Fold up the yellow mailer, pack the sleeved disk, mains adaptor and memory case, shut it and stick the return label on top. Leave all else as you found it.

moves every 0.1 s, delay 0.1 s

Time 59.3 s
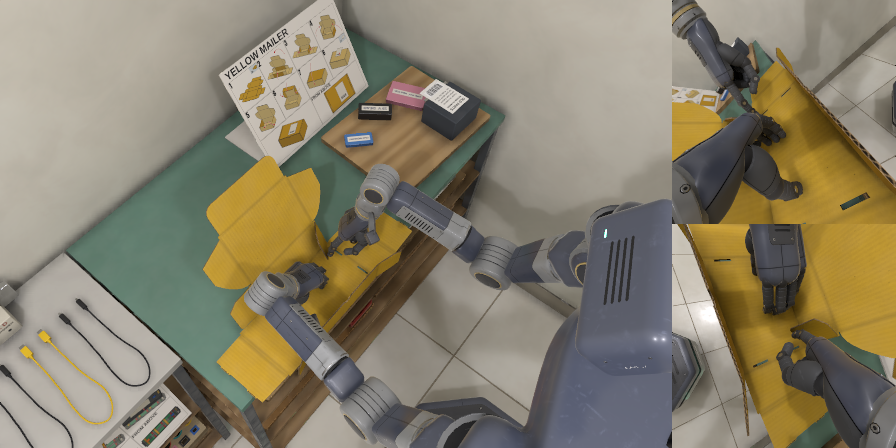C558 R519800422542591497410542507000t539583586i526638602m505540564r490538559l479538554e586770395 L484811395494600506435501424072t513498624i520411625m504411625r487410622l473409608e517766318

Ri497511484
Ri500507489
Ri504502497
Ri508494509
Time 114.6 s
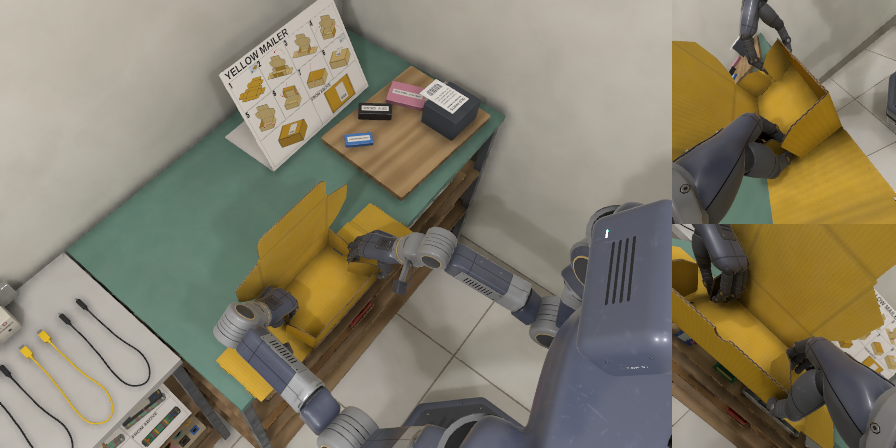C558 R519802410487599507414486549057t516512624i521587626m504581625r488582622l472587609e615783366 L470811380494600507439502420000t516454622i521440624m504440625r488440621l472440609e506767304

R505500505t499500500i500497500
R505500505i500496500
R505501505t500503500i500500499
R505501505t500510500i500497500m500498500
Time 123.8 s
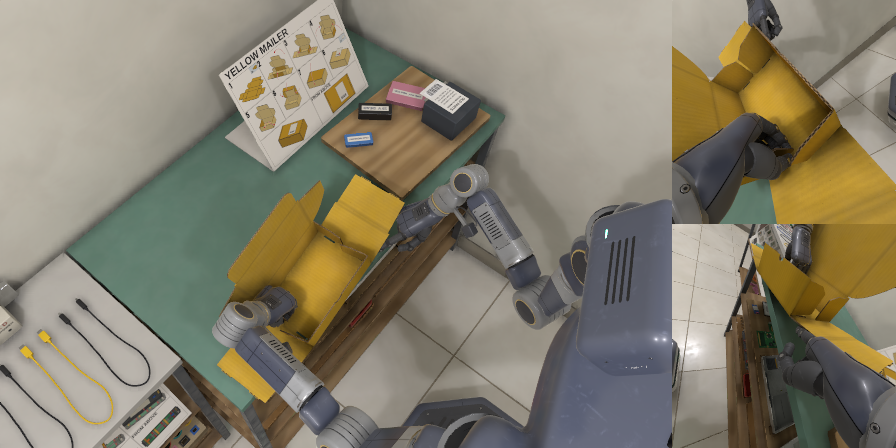C558 R547806427500600500402500479000t537583586i526646594m505540564r490538559l480535558e609781377 L469810380494600507440502420000t516456623i521442623m504442624r488441621l472440609e506766304

R511507503500505500500i499503495l500502498
R509507501500505500500i502503495l500502498
R508507500500504500500i506503496
R507507499500504500500i508503496l500501499
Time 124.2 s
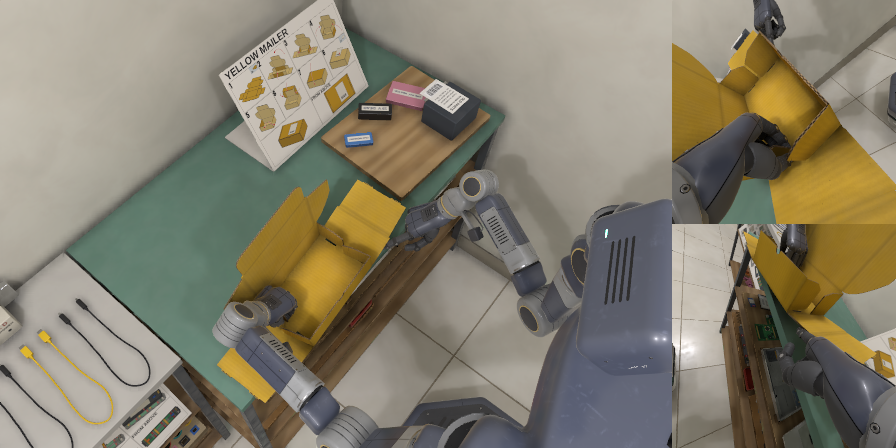C558 R552809429500600500401500487000t537583586i525646595m505540564r490538559l479537555e611782373 L469811380494600507440502420000t516456623i521441623m504442624r488441621l472440609e506766304

R506507498500504500500i508503496
R504507499500503500500i504503495
R504507499500503501500i499503495
R505507498500503501500i493501498
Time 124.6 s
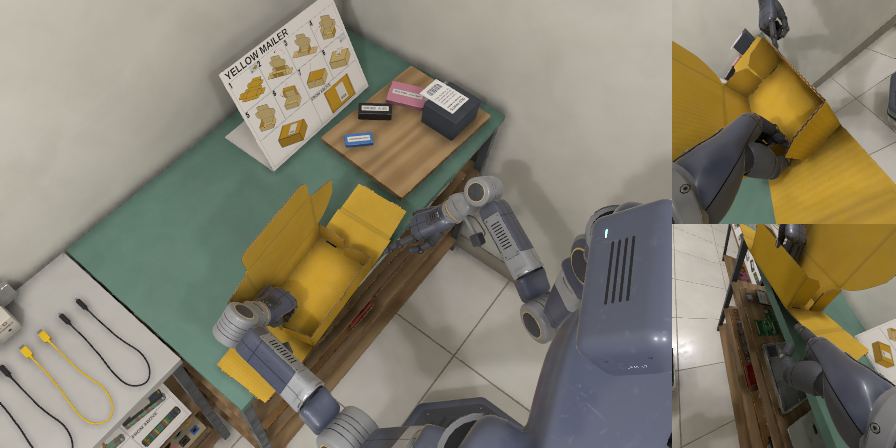C558 R555812428500600500400500492000t537583586i533647592m505540564r490538559l479538555e612783370 L469811380494600507440502420000t516455623i521441623m504442624r488441621l472440609e506767304

R509507496i491498502
R513507493500502500500i491494507
R518505492500500501500i492496505
R521502495500498502500i499497504
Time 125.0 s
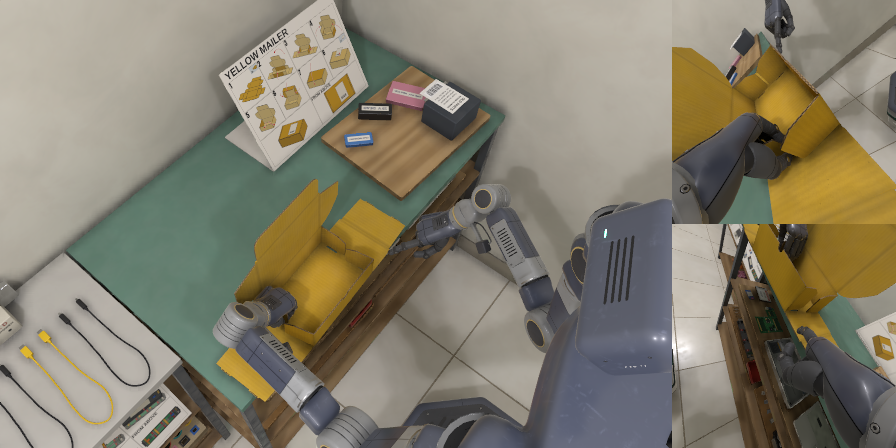C558 R559815426500600500400500495000t537583586i523643596m505540564r490538559l479538555e614783364 L469811380494600507440502420000t516454622i521440624m504441624r488441621l472440609e506767304

R520492511499493504500i504500500
R518481528498488507500i506501499
R515474539497486509500e496494555
R513472542497485509500
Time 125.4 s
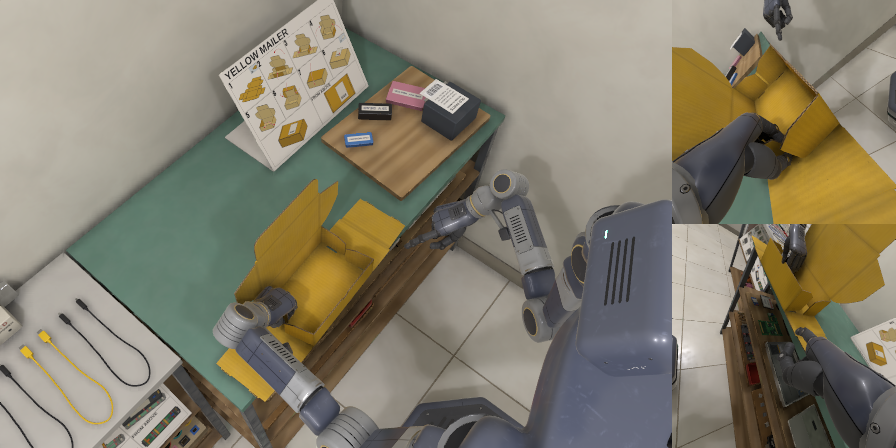C558 R567810433491600498402491482000t537583586i526643597m505540564r490538559l479538555e613783369 L469811380494600507440502420000t516454622i521440624m504441624r488441621l472440609e506767304

R507474540498484508500
R496478535499483506500
R483483528499482503500
R473486523499482501500
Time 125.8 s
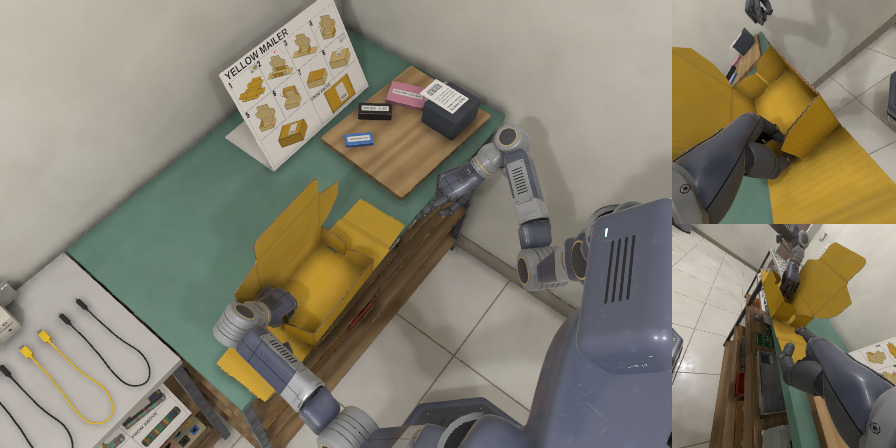C558 R568800450481598491411480459000t537583586i526643597m505540564r490538559l479538555e612776395 L469811380494600507440502420000t516454622i521440624m504441624r488441621l472440609e506767304

R467489521500482500500
R466490520501481500500
R469491519501483500500
R471492518500484500500
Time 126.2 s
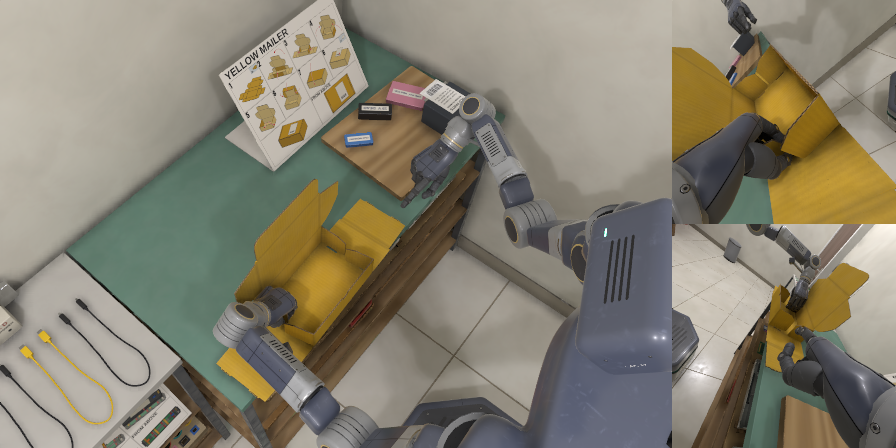C558 R554795460484598486427479435000t537583586i526643597m505540564r490538559l479538555e605762414 L469811380494600507440502420000t516454622i521440624m504441624r488441621l472440609e506767304

R479494512500489500500
hold
hold
R501500499
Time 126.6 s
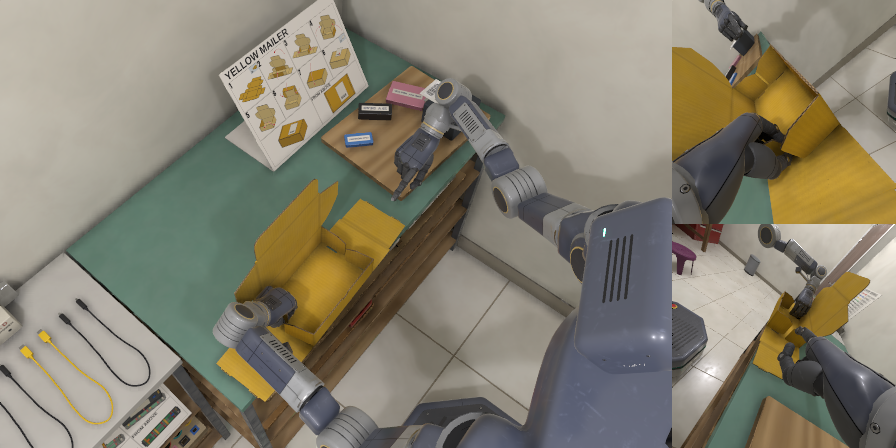C558 R548793464486598484436479427000t537583586i526643597m505540564r490538559l479538555e597748425 L469811380494600507440502420000t516454622i521440624m504441624r488441621l472440609e506767304

hold
hold
R500499498
hold
hold
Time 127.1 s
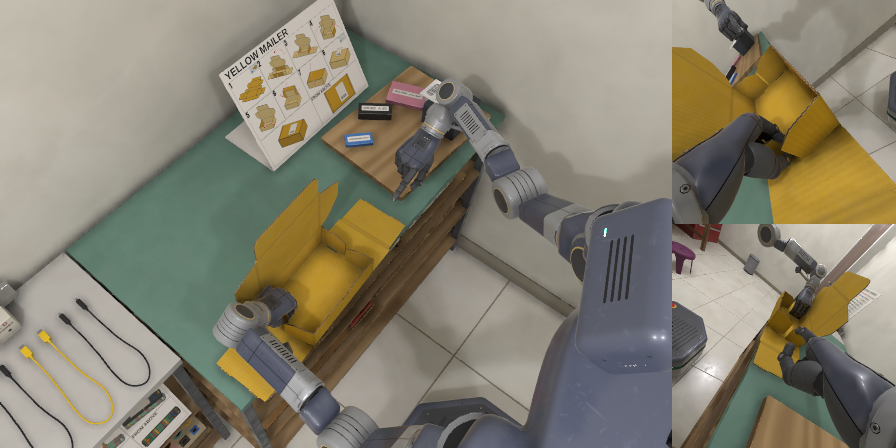C558 R548793464486598484435479427000t537583586i526643597m505540564r490538559l479538555e597748425 L469811380494600507440502420000t516454622i521440624m504441624r488441621l472440609e506767304

Rt499500499
Rt500498502i500499502m500500501
Rt502483520i499490511m500499515
Rt497453538i499481518m500513543r500500502l500500501
Rt489424536i498472521m500547557r500500503
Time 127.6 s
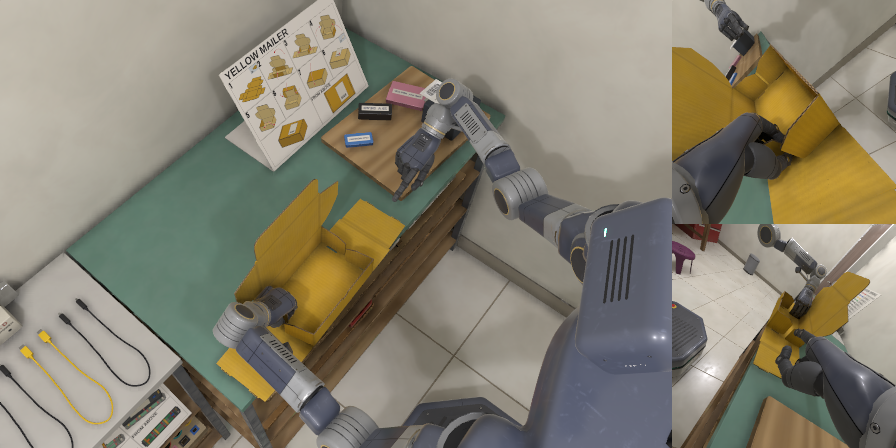C558 R548793464486598484435479427000t538574598i526637604m505538574r490538559l479538555e597748424 L469811380494600507440502420000t516454622i521440624m504441624r488441621l472440609e506767304

Rt484425518i498474516m501558542r500502506l500501504
Rt482450501i499482509m501547517
Rt487475495i499491504m500525501
Rm500513499
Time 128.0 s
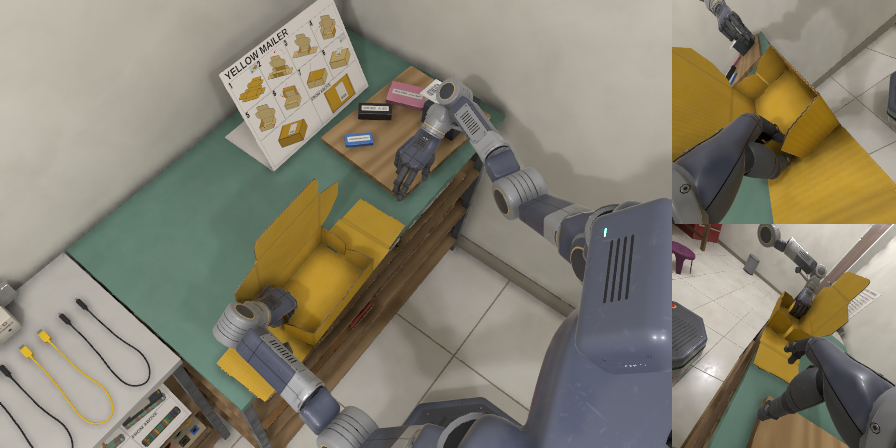C558 R548793464486598484435479427093t520494625i524608623m506597626r490540565l478539558e597748424 L469811380494600507440502420000t516454622i521440624m504441624r488441621l472440609e506767304

Rm500507500r500500501l501500501
Rt499499500
hold
hold
